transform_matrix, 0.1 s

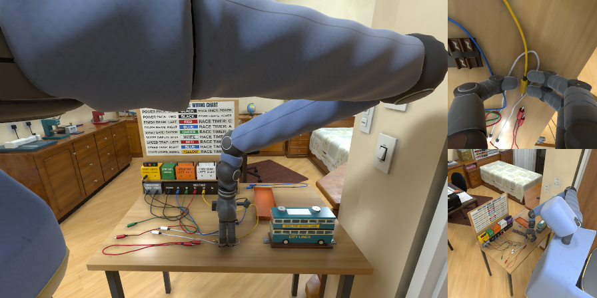R 492 -441 11, -1 7 -100, -100 -8 0, 14, tips 0 -19 158, 15 17 160, -15 17 160. Base. Camera -121 -425 556, 95 -4 -31, -5 -100 -2
matrix: 0.075 -0.997 -0.009 0.492 -0.994 -0.075 0.074 -0.441 -0.075 0.004 -0.997 0.011; gripper: 0.014; thumb: 0.000 -0.019 0.158; index: 0.015 0.017 0.160; middle: -0.015 0.017 0.160
base: 0.000 0.000 0.000

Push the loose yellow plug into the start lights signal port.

matrix: 0.076 -0.997 -0.008 0.492 -0.994 -0.076 0.074 -0.441 -0.074 0.002 -0.997 0.006; middle: -0.015 0.017 0.159
